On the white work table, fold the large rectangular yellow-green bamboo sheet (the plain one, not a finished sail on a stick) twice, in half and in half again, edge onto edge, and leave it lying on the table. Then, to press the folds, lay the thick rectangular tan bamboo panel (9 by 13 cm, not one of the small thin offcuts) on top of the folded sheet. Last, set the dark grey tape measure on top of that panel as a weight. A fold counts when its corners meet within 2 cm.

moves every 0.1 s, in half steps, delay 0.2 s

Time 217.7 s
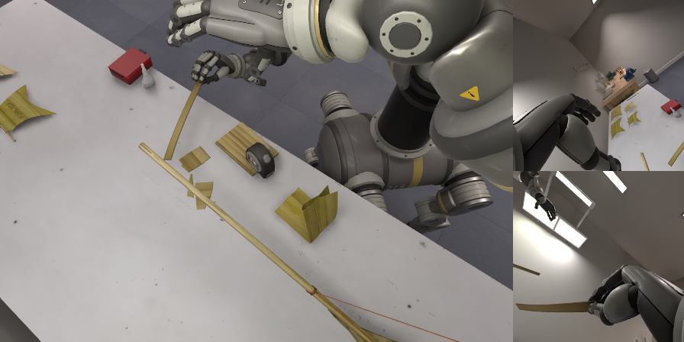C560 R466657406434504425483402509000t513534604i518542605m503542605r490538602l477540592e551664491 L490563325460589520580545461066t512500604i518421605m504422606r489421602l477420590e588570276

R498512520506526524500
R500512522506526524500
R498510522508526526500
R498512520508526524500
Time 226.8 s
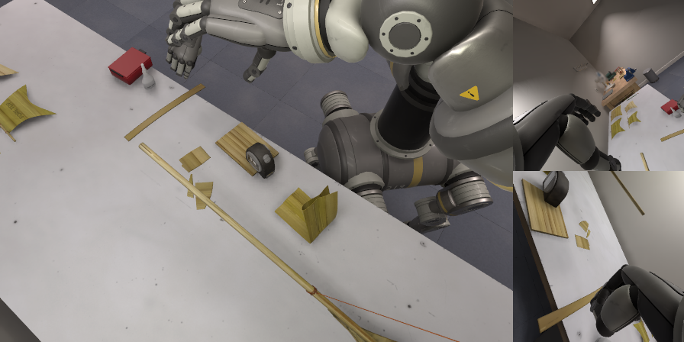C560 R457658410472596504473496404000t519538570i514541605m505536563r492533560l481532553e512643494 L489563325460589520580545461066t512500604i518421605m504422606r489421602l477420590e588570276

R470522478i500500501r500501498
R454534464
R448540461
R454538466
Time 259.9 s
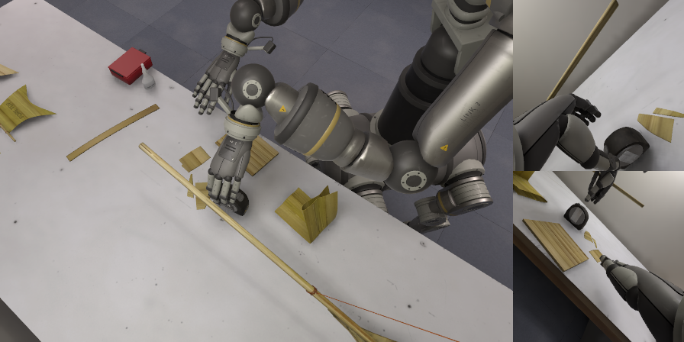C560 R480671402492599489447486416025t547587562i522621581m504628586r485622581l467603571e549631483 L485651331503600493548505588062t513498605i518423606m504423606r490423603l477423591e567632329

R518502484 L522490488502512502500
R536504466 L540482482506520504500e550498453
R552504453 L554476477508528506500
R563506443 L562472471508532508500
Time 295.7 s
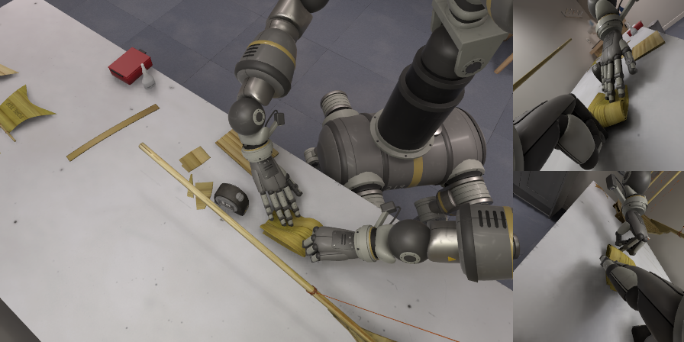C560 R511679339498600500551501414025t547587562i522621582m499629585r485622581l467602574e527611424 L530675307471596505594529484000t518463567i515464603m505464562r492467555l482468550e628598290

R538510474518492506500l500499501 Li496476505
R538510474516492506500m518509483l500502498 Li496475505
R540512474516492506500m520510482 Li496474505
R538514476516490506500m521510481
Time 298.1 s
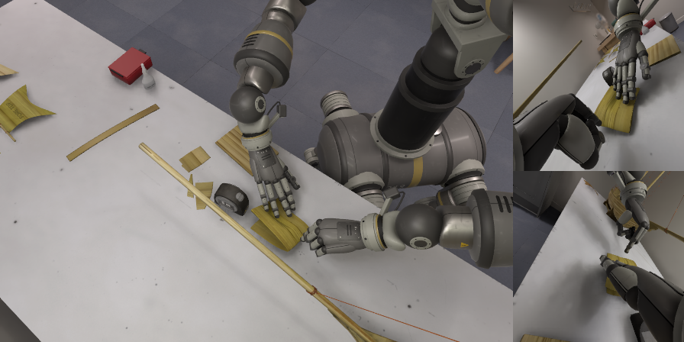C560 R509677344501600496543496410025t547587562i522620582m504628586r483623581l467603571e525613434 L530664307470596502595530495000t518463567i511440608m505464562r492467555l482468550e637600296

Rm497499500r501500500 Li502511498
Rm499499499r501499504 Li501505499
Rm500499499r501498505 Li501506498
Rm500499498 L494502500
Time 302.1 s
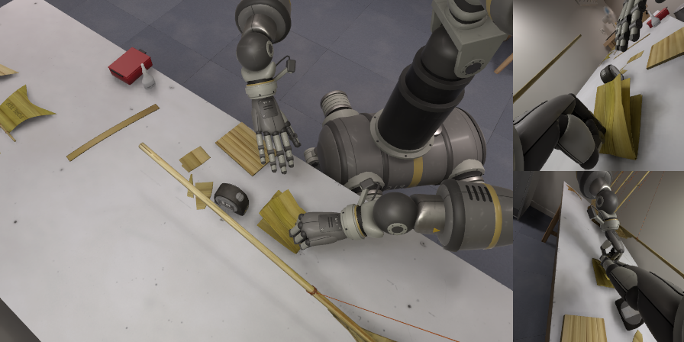C560 R510661363503599489529488405025t547587562i522620582m504629586r485622582l467603571e520610464 L524671312468595500595532501000t518463567i514455606m505464562r492467555l482468550e635615305

Li500503498
L504510498
hold
R500502492 Li500499500
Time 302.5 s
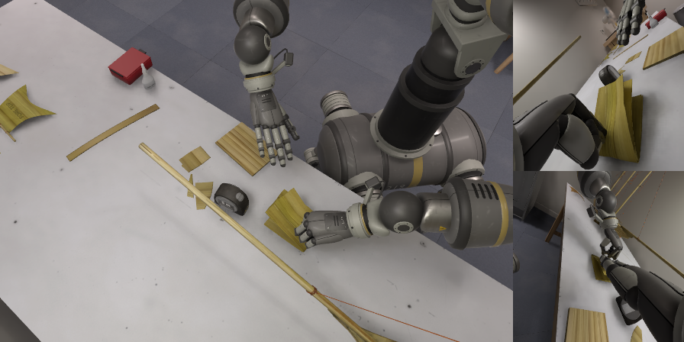C560 R510660365503599490530490405025t547587562i522620582m504629586r485622582l467603571e519610465 L525671312468595500595532501000t518463567i514459605m505464562r492467555l482468550e636615305

R498504482498500500500
R498510464496500500500
R497514444494498498500 Li500500499
R495518434492498498500 Li500500499
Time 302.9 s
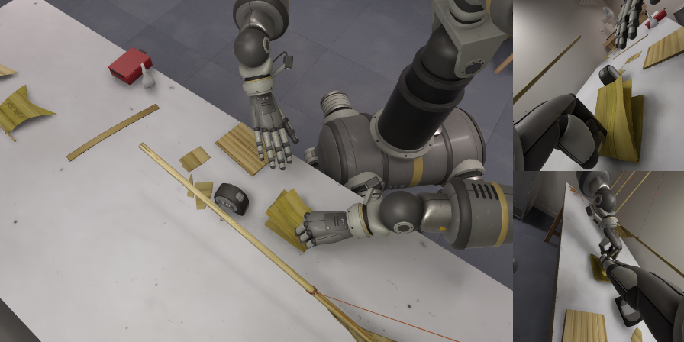C560 R509661361503599489530488405025t547587562i522620582m504629586r485622582l467603571e520611461 L525671313468595500595532501000t518463567i514458605m505464562r492467555l482468550e636614305

R497522436492502498500e509508438
R501530450494506498500 Li500500499
R506540468496508500500 Li500499499
R510546482496508500500
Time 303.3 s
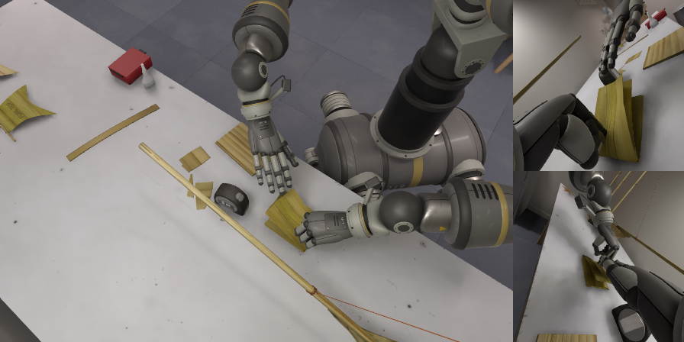C560 R509666348505599484528483406025t547587562i522620582m504629586r485622582l467603571e522613448 L525671312468595500595532501000t518463567i514458605m505464562r492467555l482468550e636614305

R506540492498506500500
R502536496 Li499499500
R500536498
R500534500r501499501 Li499498500
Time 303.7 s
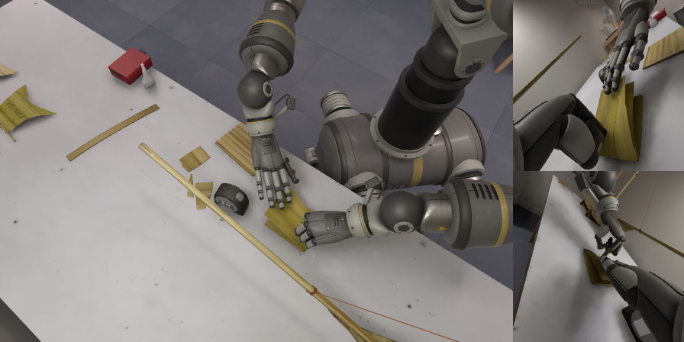C560 R510676345504598482524481405025t547587562i522620582m504629586r485622581l467603571e526617445 L525672313468595500595532501000t518463567i514458605m505464562r492467555l482468550e636614305

R500528502
R500520500 L502502500500498498500
L504490500500494498500
L508478502500488500500
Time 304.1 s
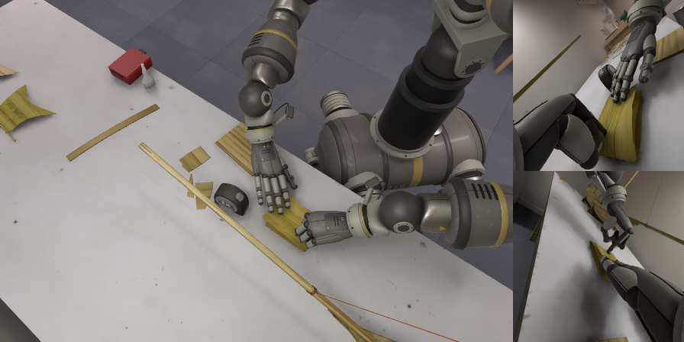C560 R510681345504598482524481405025t547587562i522621581m504629585r485622581l467603571e529620443 L525671313468595500595532502000t518463567i514458605m505464562r492467555l482468550e636615306

R500502500m500499501r501499502 L514470506500486500500i499498500
Rr500499501 L516480504500488500500i499497500
Rm500498502 L512510502i499497501
Rm500498503r499500499 L508536502i500499500
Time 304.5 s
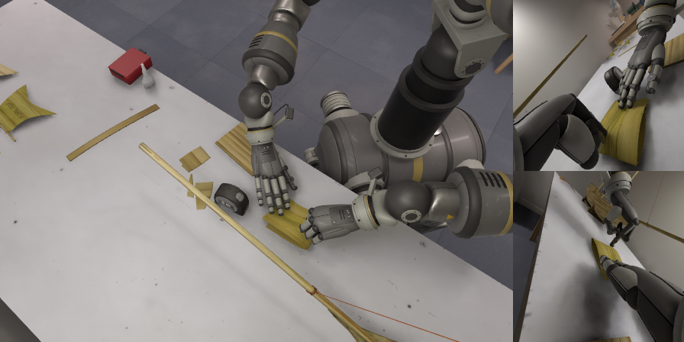C560 R510681345504598481524481405026t547587562i522621581m504630584r486621582l467603571e529620443 L528666313469595497594532510000t518463567i514459605m505464562r492467555l482468550e640617312

L504542500i500501500
Rm499498503 L502540500
Rm500498502 L502542500
Ri501500501m500499500 L504544500i500502499
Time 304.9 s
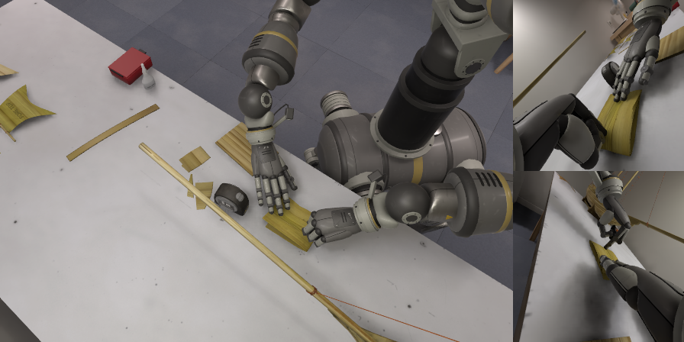C560 R510681345504598481524481405025t547587562i522621581m504629586r484622581l467603571e529620443 L529673313467594497594533510000t518463567i514458605m505464562r492467555l482468550e640620315

Rm500501499r501499502 L506550500
L506552502
Rm500501499 L506552502i500502499
Ri501500500m500501499 L506544502502498490500i500501500
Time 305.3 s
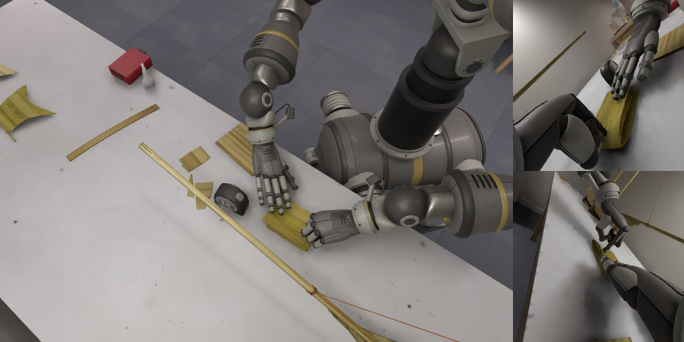C560 R511681345504598482524481405026t547587562i522621581m504629586r485622581l467603571e529620442 L528674313465594496593535510000t518463567i514460604m505464562r492467555l482468550e640621316

Rm500501498 L506534502i500501500
Rm500502498 L506516502i500502500
Ri501500500m500502498 L504490502
L498470498
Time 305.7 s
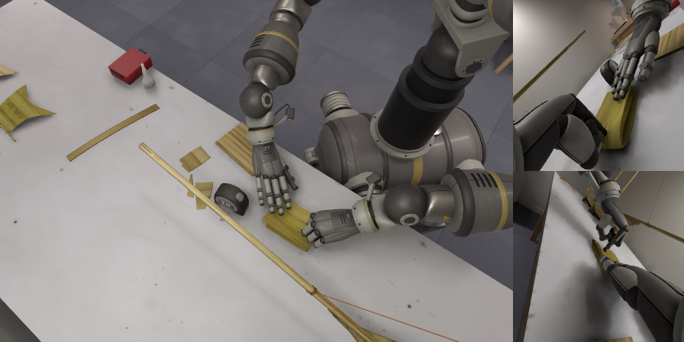C560 R511682345504598481524481405026t547587562i523622580m504629586r485622582l467603571e529620443 L529673313467594496594533511000t518463567i514458605m505464562r492467555l482468550e640620316

Ri500499500r500498502 L490458490i501504499
Ri500499500 L490474486i500501499
Ri500498501r499500500 L492508488i500499500
Ri500497502 L496532492i500498501
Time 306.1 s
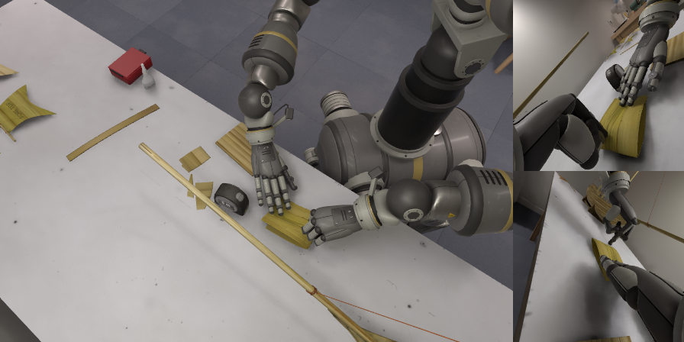C560 R510681345504598481524481405026t547587562i523622579m504630584r486621583l467603571e529620443 L527667312469595497594531511000t518463567i515462603m505464562r492467555l482468550e640618312

Ri499497503 L498540496i500500501
Ri499497503m500500499 L500540498i500499501
Ri499497503 L502542500i499496501
Ri500497503 L504546500i499496501
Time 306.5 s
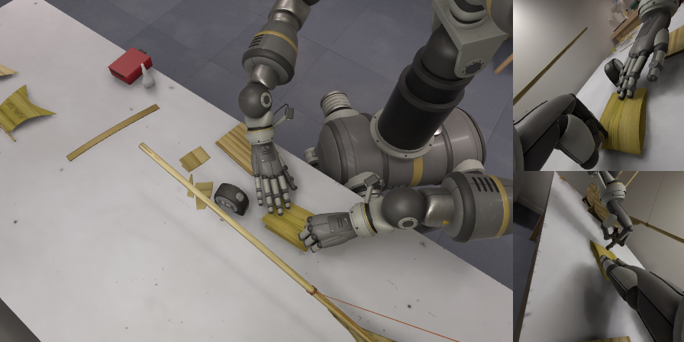C560 R510681345504598481524481405025t547587562i522620581m504630585r485622582l467603571e529620443 L526673311468595497594532511000t518463567i515464603m505464562r492467555l482468550e638619313

Ri501497503m500501498 L504552500
Ri501498503m500501498r501499500 L504552500
Li499494502
Ri502499502 Li499493502
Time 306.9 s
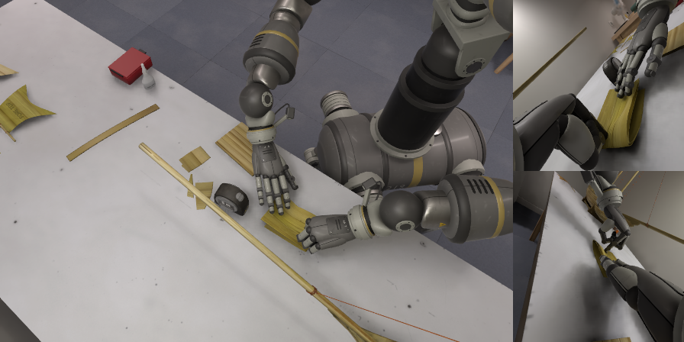C560 R511681345504598481524481405023t547587562i521618583m504627588r485622582l467603571e529620443 L526674311466594496593534510000t518464568i515465603m505464562r492467555l482468550e637620313

Ri502500501 Li498492503
Ri502501500m500502497r500499502
Ri502501500 Li498492503
Rm500503497 Li498491503
Ri501500500m500503496 Li498489503
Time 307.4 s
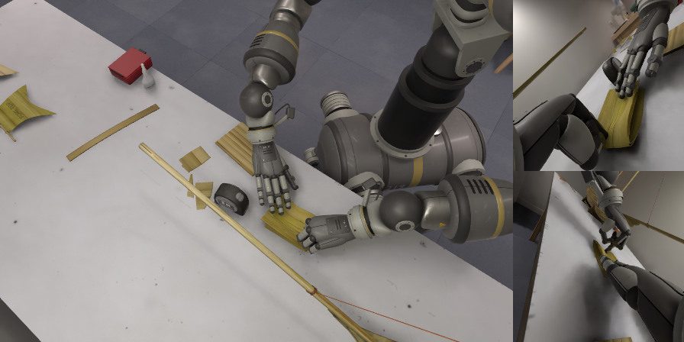C560 R511681345504598481524481405024t547587562i522620582m503627588r485622581l467603571e529620443 L526674311466594496593534510000t518463568i515464603m505464562r492467555l482468550e637620313

Ri501500499 L508544500i498488504
L506532500
Ri501501499m500499500 L504514500
Ri501501498m500499501 L502488500i498488503
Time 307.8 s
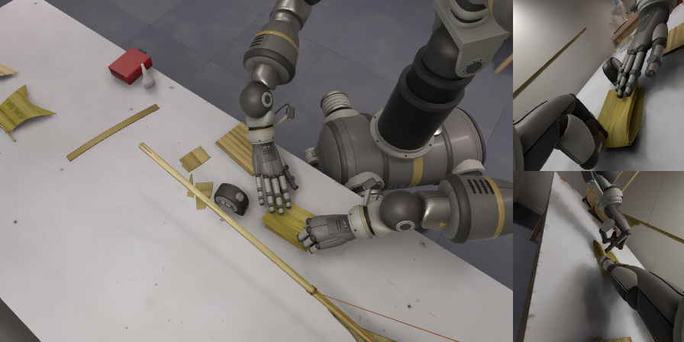C560 R511681345504598481524481405026t547587562i523621581m503630585r485622582l467603571e529620443 L526674311467594496594534510000t518463567i515463604m505464562r492467555l482468550e638620313

L496468496i498489503
Ri500500498 L486458490
L484472488
Ri500501497m501499501r499500500 L490508490i501504499
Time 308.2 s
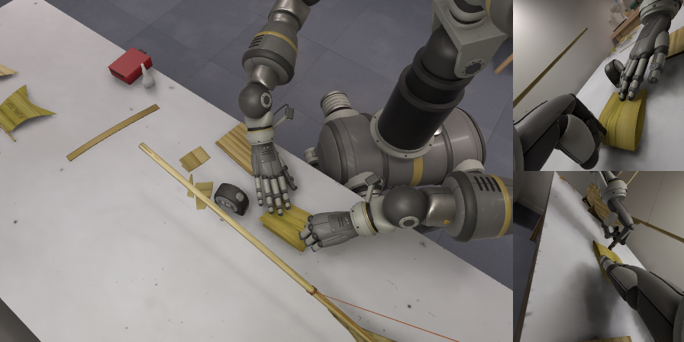C560 R510681345504598481524481405026t547587562i523621581m503629585r486621583l467603571e529620443 L526669310469595497594531511000t518463567i513454606m505464562r492467555l482468550e638618310

Ri500501497 L496536492i501507498
Ri500501496r499501500 L498544496
Ri500502495m501499502 L502542500i501505499
Ri500502494 L504542502
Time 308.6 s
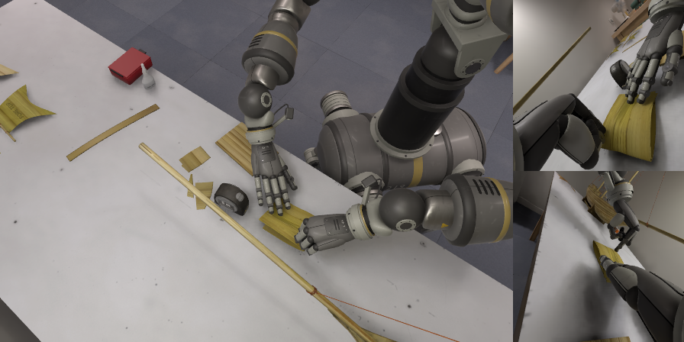C560 R510681345504598481524481405026t547587562i523622580m503629585r485622582l467603571e529620443 L524671308468595497594532511000t518463567i514456606m505464562r492467555l482468550e636619310

Ri500500498 L504544502i501506498
Ri500500499m501498502 L504548502
Ri500498502m501499501 L506550502
Ri500498503 Li501504499
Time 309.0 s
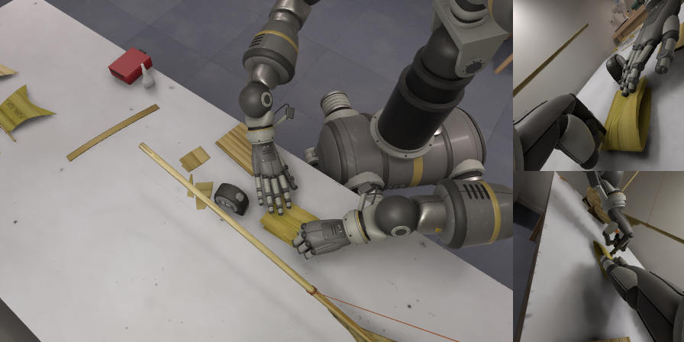C560 R510681345504598481524481405027t547587562i523623575m503629585r485622582l467603571e529620443 L523674308466594496593534511000t518463567i514459605m505464562r492467555l482468550e635620312

Ri500498504m501499501 Li501505499
Ri500497505
Ri500497505 L510542504i500503499
Ri500497505m502498501 L512532504i500502499
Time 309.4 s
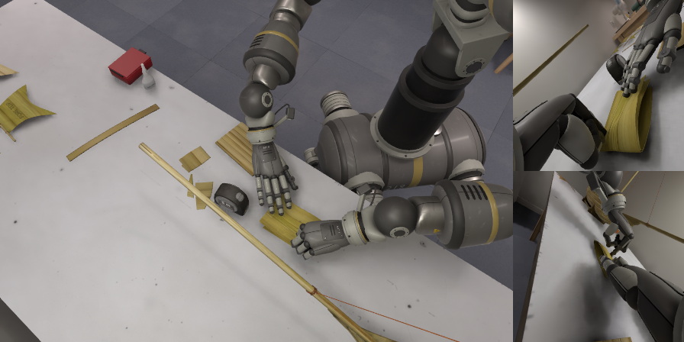C560 R511681345504598481524481405026t547587562i522622577m503629585r485622582l467603571e529620443 L523674308465594496593535510000t518463567i515461604m505464562r492467555l482468550e635621312

Ri501496506 L510512504
Ri500496506 L506486502
Ri500497504 L502468498
Rm500498502 L496458492i501503499
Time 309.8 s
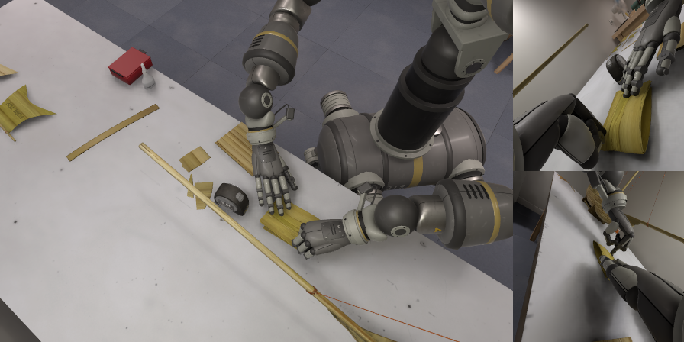C560 R510682345504598482524481405025t547587562i523620581m505628585r485622582l467603571e529620443 L524673308468595496594533511000t518463567i514459605m505464562r492467555l482468550e636619310

Ri499499501m500498503r501500500 L492472490i500503499
L494508490i500501500
Ri499500500m499498503 L498536494i500499500
Rm499499502 L500544498
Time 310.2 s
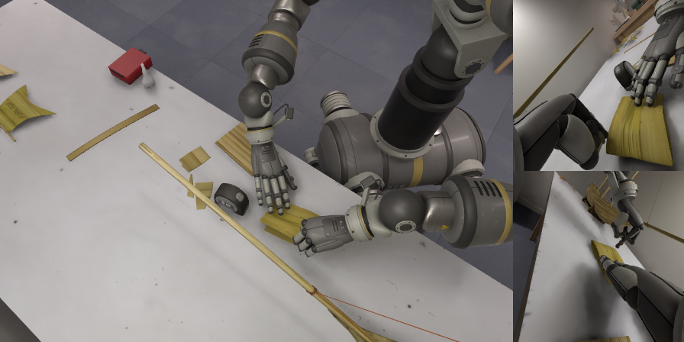C560 R510681345504598481524481405024t547587562i523619583m505628586r485622582l467603571e529620443 L523667306469595497594531511000t518463567i515463603m505464562r492467555l482468550e635617307

Ri499500500 L500542500i500498501
L500540502
L502540502
Ri500500501 L504544502i499496501
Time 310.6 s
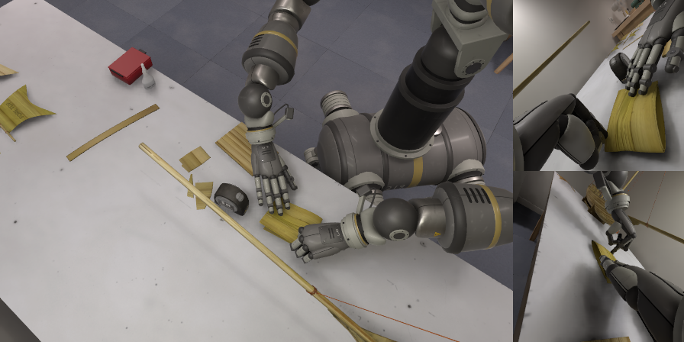C560 R510681345504598481524481405025t547587562i522620582m503628586r486622582l467603571e529620443 L522674306468595497594532511000t518463568i515464603m505464562r492467555l482468550e633619309

L506546502i499494502
Ri501499501m501500500 Li498491503
Ri502499501 L506546502i498490503
Rm502500500
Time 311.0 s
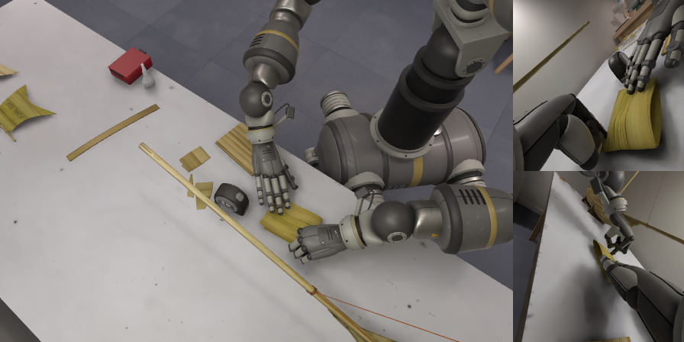C560 R511681345504598481524481405025t547587562i521621581m502628586r486622582l467603571e529620443 L522675306466594496593534510000t518464568i515465603m505464562r492467555l482468550e633620309

Rm502499500 L506540502i498489504
L506526502i498488504
Ri502499501 L504506500
Rm502499501 L500476500i498490503
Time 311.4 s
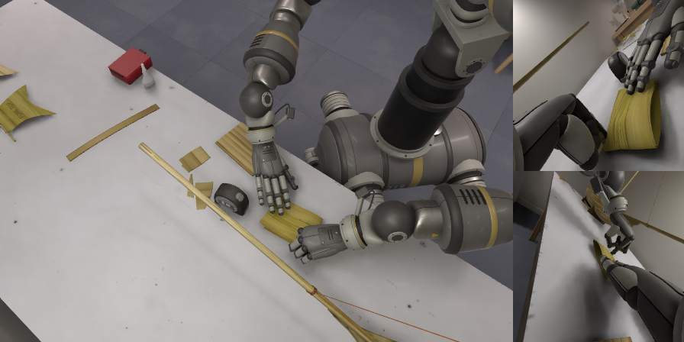C560 R511681345504598481524481405025t547587562i522621581m503629585r486622582l467603571e529620443 L522674306468595497594533511000t518463567i515463604m505464562r492467555l482468550e633619309

Ri501498501 L504454506i498491502
L514448516i499495501
Rm500499502r499500500 L522456520i499500500e524480498
L524474518i501504499e524484502
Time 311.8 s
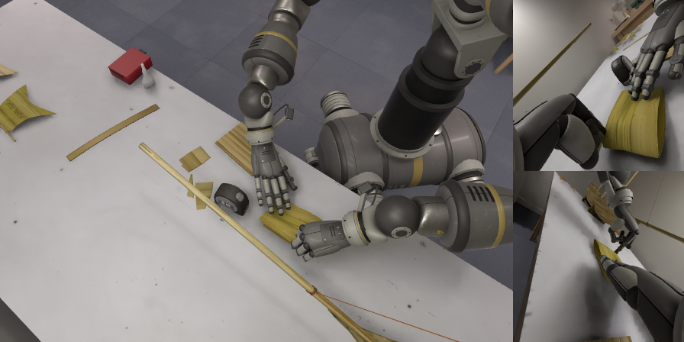C560 R510681345504598481524481405025t547587562i523620581m505629585r486622582l467603571e529620443 L523668307469595497594531511000t518463567i513454606m505464562r492467555l482468550e636617308

Ri500499502m499499502r499499500 L516488512i501504499e518494508
Rr499499500 Li501504499
Ri499500501 L502500502
Rm498498502
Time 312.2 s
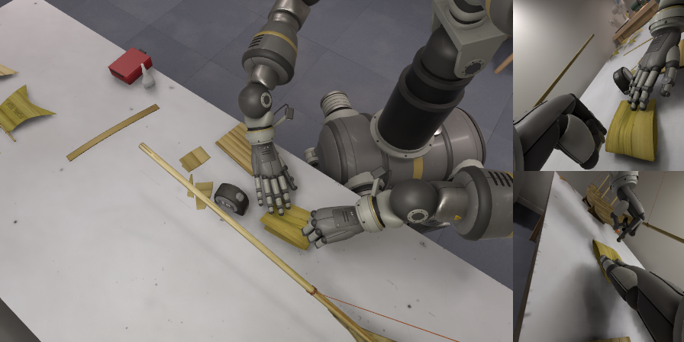C560 R510681345504598481524481405025t547587562i523620582m505629585r485622582l467603571e529620443 L527662310469595497594531511000t518463567i514458605m505464562r492467555l482468550e640615309

hold
hold
Rr501500500 L504512508
Ri500501499 L510522514
L510530514500498500500
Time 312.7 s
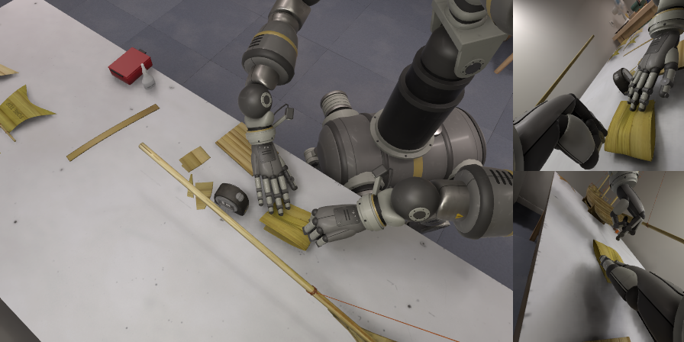C560 R510681345504598481524481405025t547587562i523620582m504629585r485621581l467603571e529620443 L528663311469595497594531511000t518463567i515459605m505464562r492467555l482468550e641615310

Rm499497503 L508538508
L504542504
L502540500
L502534500
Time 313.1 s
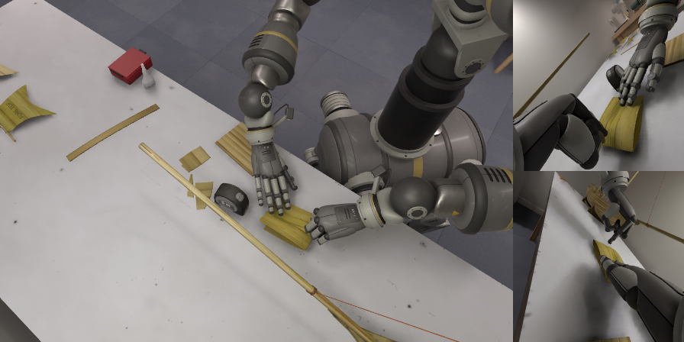C560 R510681345504598481524481405025t547587562i523621581m504629585r485621581l467603571e529620443 L530669313469595496594531512000t518463567i515459605m505464562r492467555l482468550e642619315

R500502500 L502528500
R502494502r500500501 L502526500
R504480504
R504460508 L504524500i499499500
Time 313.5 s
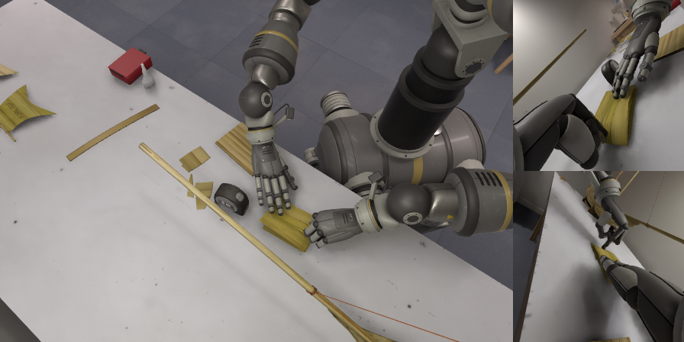C560 R511680345504598481524481405025t547587562i522621581m502628586r485622581l467603571e529620443 L529673313467594496594533511000t518463567i515461604m505464562r492467555l482468550e641620316

R506446514500502500500m501499501e474480536
R504442522502508500500m501500500r499498502e472476548
R500444532504516498500m501502499
R496454540506526498500m501501499
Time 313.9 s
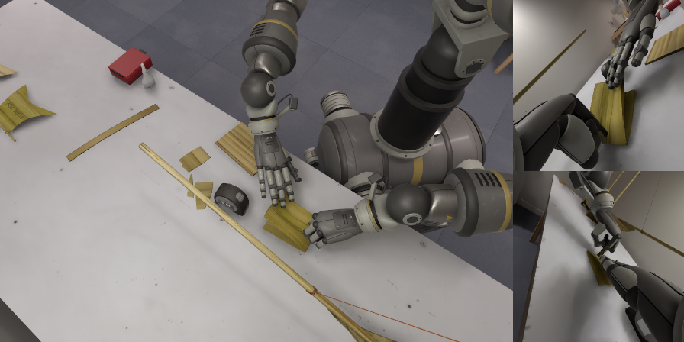C560 R512670349503598482522481404025t547587562i522621581m503627587r485622582l467603571e524616451 L529673313467594496594533511000t518463567i515460604m505464562r492467555l482468550e641620316

R492462544506532500500m500501499 Li499500500
R490464546506534500500r500501499
R490466546506534498500
R488472540506534498500 Li500499500
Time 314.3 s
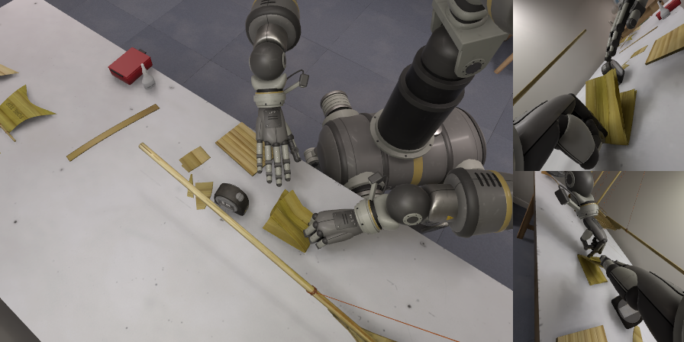C560 R511660358500599486500486401025t547587562i522621581m504629586r485621582l467603571e523614464 L529673313467594496594533511000t518463567i515461604m505464562r492467555l482468550e641620316

R484480532506534498500
R476490524506534498500 Li499498501
R472500518506534498500
R468508512506534498500
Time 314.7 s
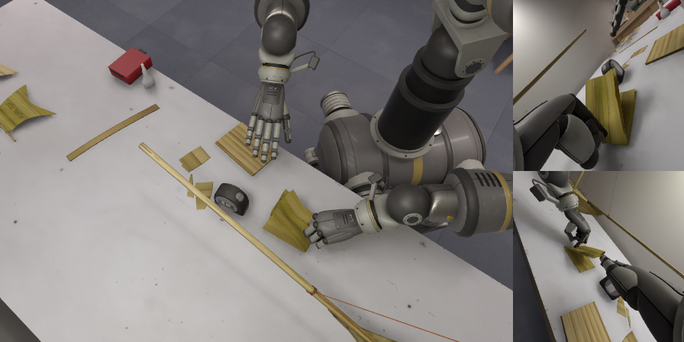C560 R508655366498599489477489403025t547587562i522621581m503629586r485622582l467603571e525616471 L529673313467594496594533511000t518463567i515460604m505464562r492467555l482468550e641620315

R466514506506532498500
R464516502506532498500
R464516502506534496500
R464516502506534496500
